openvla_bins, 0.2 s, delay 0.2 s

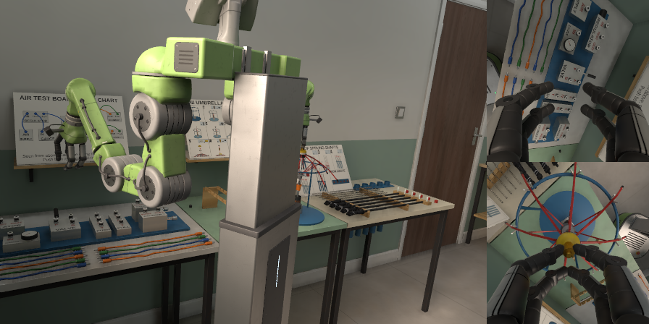R 264 -81 1777, -7 97 22, -11 21 -97, 9, tips 18 -11 146, 18 14 146, -18 4 146, -18 -6 146. L -579 -2 1247, -35 83 44, -68 -55 49, 40, tips 18 28 147, 18 -28 146, -18 -28 147, -18 28 146. Base. Camera 639, 7 -97 -22

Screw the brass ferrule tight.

132 128 132 121 209 146 0 128 128 128 128 128 128 128 128 128 128 128 128 128 128 128 128 128 128 81 128 128 128 128 128 128 128 128 128 128 128 128 128 128 128
